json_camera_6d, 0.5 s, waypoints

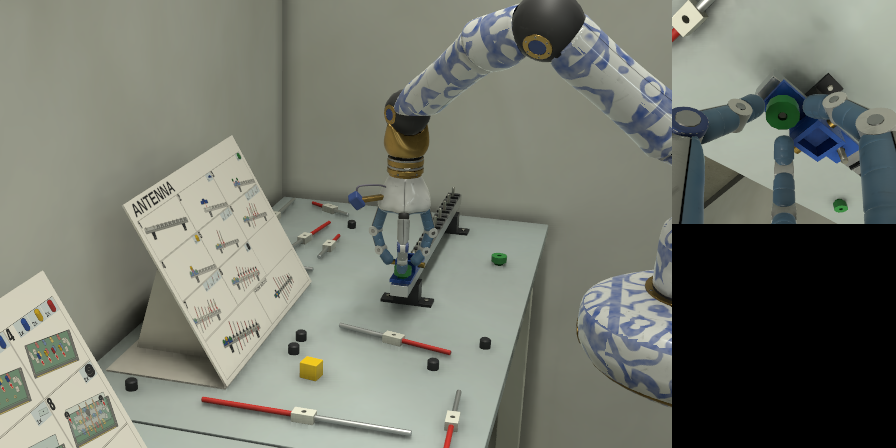R 111 59 1717, -1 95 32, 7 -32 94, 36, tips 0 -26 147, 22 13 147, -22 13 147. Base. Camera 713, 2 -94 -33
{"arm": {"position": [0.111, 0.059, 1.717], "rotation": [-0.998, -0.034, 0.060, 0.068, -0.323, 0.944], "gripper": 0.036, "thumb": [0.000, -0.026, 0.147], "index": [0.022, 0.013, 0.147], "middle": [-0.022, 0.013, 0.147]}, "base": [0.000, 0.000, 0.000]}

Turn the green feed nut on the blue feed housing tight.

{"arm": {"position": [0.111, 0.069, 1.720], "rotation": [-0.998, -0.034, 0.060, 0.068, -0.323, 0.944], "gripper": 0.033, "thumb": [0.000, -0.023, 0.147], "index": [0.020, 0.012, 0.147], "middle": [-0.020, 0.013, 0.146]}, "base": [0.000, 0.000, 0.000]}
